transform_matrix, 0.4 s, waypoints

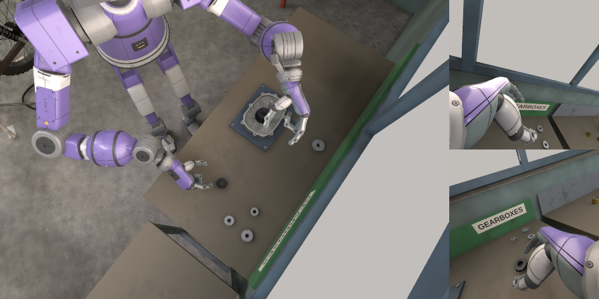R 508 -12 67, 20 76 -62, 97 -26 -1, 36, tips 15 12 124, 14 83 126, 6 44 74, -10 40 65. L 552 201 304, 35 -74 -58, -91 -42 0, 43, tips 15 -7 124, 15 -87 125, 6 -43 74, -10 -40 66. Base. Camera 711 -52 1081, -24 13 -96, 49 87 -1
right matrix: 0.164 0.967 0.195 0.508 0.598 -0.255 0.760 -0.012 0.784 -0.008 -0.620 0.067; gripper: 0.036; thumb: 0.015 0.012 0.124; index: 0.014 0.083 0.126; middle: 0.006 0.044 0.074; ring: -0.010 0.040 0.065
left matrix: 0.245 -0.906 0.345 0.552 -0.521 -0.423 -0.741 0.201 0.818 0.002 -0.576 0.304; gripper: 0.043; thumb: 0.015 -0.007 0.124; index: 0.015 -0.087 0.125; middle: 0.006 -0.043 0.074; ring: -0.010 -0.040 0.066
base: 0.000 0.000 0.000

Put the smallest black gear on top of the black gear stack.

right matrix: 0.171 0.964 0.203 0.531 0.599 -0.266 0.755 -0.017 0.782 -0.007 -0.623 0.038; gripper: 0.037; index: 0.015 0.083 0.126; ring: -0.010 0.040 0.066
left matrix: 0.244 -0.905 0.349 0.552 -0.510 -0.426 -0.747 0.202 0.825 0.004 -0.565 0.303; gripper: 0.044; thumb: 0.015 -0.006 0.124; ring: -0.010 -0.040 0.065
